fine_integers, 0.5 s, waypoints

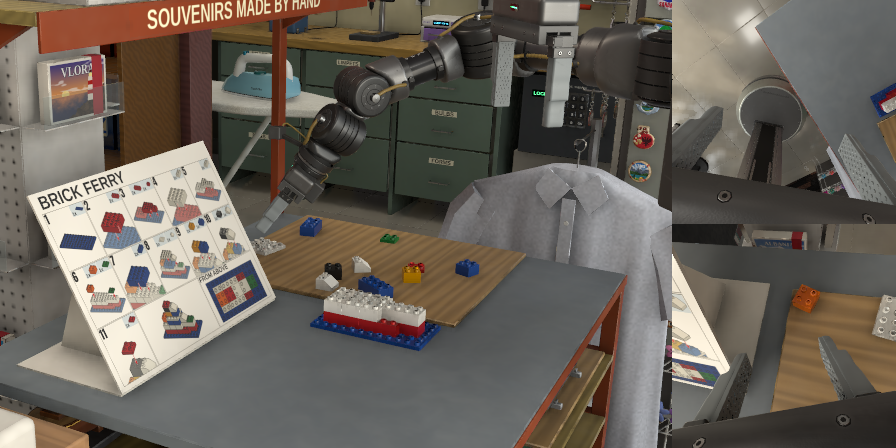R 582 -664 122, 54 -23 -81, -40 -92 0, 64. L 457 5 447, 0 0 -100, 0 -100 0, 110. Base. Camera 992 965 639, -30 -91 -30, -95 30 3
58214,-66448,12181,28148,-5813,9200,6432,45707,509,44749,-31412,-6,0,11000,0,0,0

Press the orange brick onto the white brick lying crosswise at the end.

65662,-73991,11873,27545,-4416,11630,6432,45743,503,44724,-31410,-7,9,11000,7,0,4
